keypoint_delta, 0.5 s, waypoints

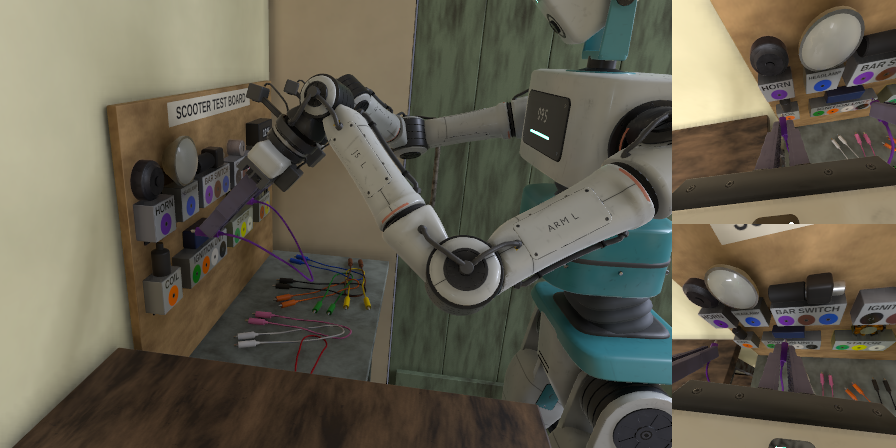R -156 256 890, -71 70 -10, 16 30 94, 12. L -180 259 726, -66 75 5, 16 7 98, 12. Base. Camera 1320, 1 33 95, 100 -3 0

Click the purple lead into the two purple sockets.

R479498502500501509496494486 L477496501497497489501499513 B500500500
